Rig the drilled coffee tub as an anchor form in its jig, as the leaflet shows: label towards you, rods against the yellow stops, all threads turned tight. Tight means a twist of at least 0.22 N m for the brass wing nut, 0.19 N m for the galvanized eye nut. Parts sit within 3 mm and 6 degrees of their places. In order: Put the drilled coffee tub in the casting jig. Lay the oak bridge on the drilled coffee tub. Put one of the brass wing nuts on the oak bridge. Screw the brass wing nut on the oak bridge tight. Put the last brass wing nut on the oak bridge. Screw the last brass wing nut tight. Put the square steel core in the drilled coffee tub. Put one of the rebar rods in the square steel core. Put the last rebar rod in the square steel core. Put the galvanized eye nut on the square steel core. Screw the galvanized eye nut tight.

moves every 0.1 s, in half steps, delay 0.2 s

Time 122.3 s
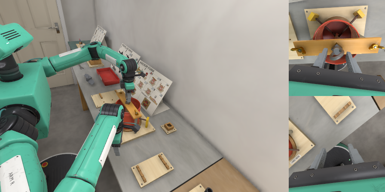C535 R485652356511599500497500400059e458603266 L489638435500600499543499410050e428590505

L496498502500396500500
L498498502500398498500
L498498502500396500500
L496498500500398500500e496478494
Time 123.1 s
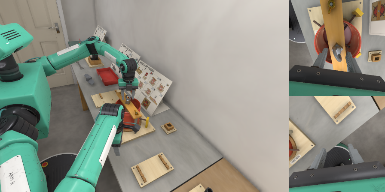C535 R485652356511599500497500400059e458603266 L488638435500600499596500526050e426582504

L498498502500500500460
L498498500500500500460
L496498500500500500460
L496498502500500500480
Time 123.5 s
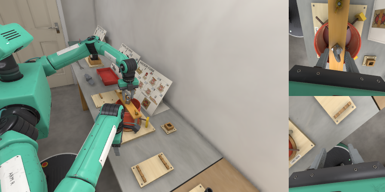C535 R485652356511599500497500400059e458603266 L489638435500600499594500535020e425582504

hold
hold
L498498500500504500500
L498498500500524500500
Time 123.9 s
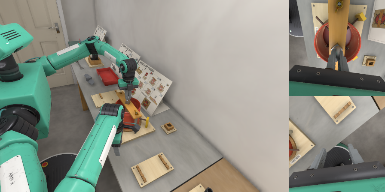C535 R485652356511599500497500400059e458603266 L488638435500600499594500535008e425582504

L496498500500544500500
L496498502500554500500
L496498502500554500500
L496498502500554500500
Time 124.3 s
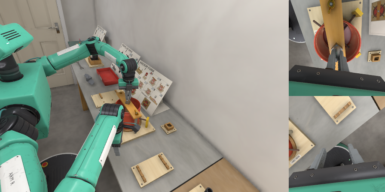C535 R485652356510599500497500400059e458603266 L489638435500600499600500510008e426584504

L496498500500554500500
L496498500500556500500
L496498500500556500500
L496498500500556500500e504506496
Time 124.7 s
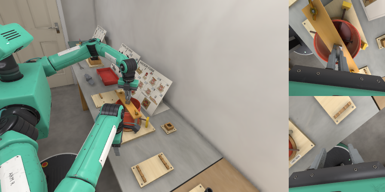C535 R485652356511599500497500400059e458603266 L489638435500600499595500470008e427586505

L496498500500554500500
L496498500500554500500
L496498500500554500500
L496498500500554500500
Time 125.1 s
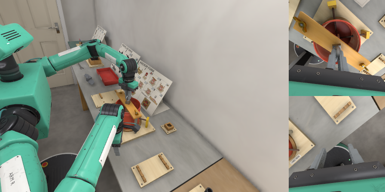C535 R485652356511599500497500400059e458603266 L488638435500600499579499439008e427587505

L496498500500554500500
L496498500500556500500
L496498500498556500500
L498498500500556500500
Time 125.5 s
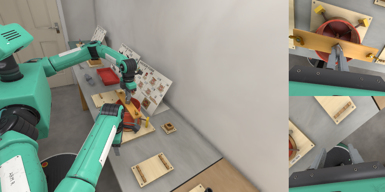C535 R485652356511599500497500400059e458603266 L488638435500600500550499413008e427589505

L498498500500554500500
L498498500500496500500
hold
hold
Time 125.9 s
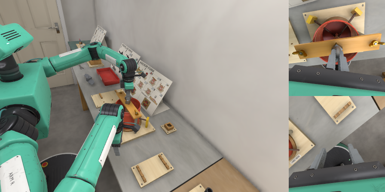C535 R485652356511599500497500400059e458603266 L488638435500600499517499401008e428592505

L496498502
hold
L496498502500500500533
hold
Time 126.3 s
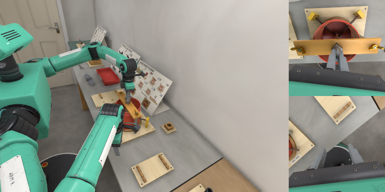C535 R485652356511599500497500400059e458603266 L488638435500600499528499404008e428591506

L498498500
hold
L498496502
L496480502
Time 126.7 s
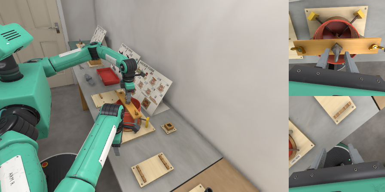C535 R485652356511599500497500400059e458603266 L489638435500600499528499404041e428591505

L494456504500498498503
L479442519
L460444543500500500506
L442458564
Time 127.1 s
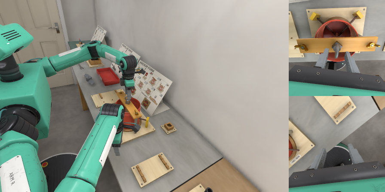C535 R485652356510599500497500400059e458603266 L487631436501600500529500404044e426588506

L431476576498500500505
L427486582e435498576
L425486581500500502504
L429486574
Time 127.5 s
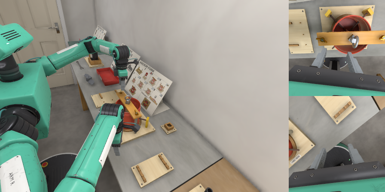C535 R485652356510599500498500400059e458603266 L474625451501600499529498404054e414586521

L436488568
L450492556
L463494541
L479496521
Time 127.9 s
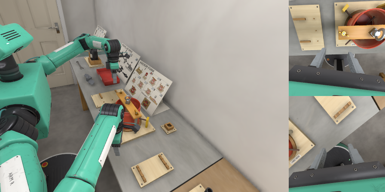C535 R485652356511599500497500400059e457603266 L462622465501600499528499404058e401587533

L490498508500500500500
hold
L498498500
hold
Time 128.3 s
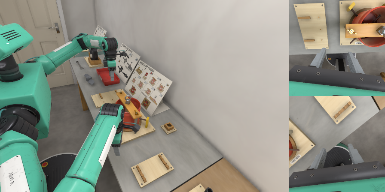C535 R485652356511599500497500400059e458603266 L459622468501600499528499404058e398587536

hold
hold
hold
hold
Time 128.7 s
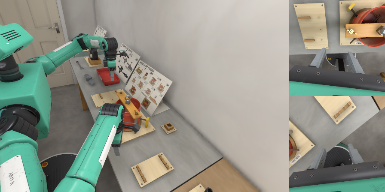C535 R485652356511599500497500400059e458603266 L459622468501600499528499404058e398587536

hold
hold
hold
hold
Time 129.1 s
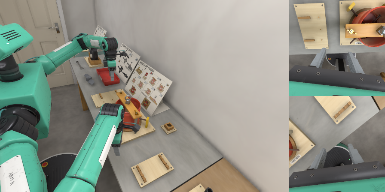C535 R485652356511599500497500400059e458603266 L459622468501600499528499404058e398587536

done
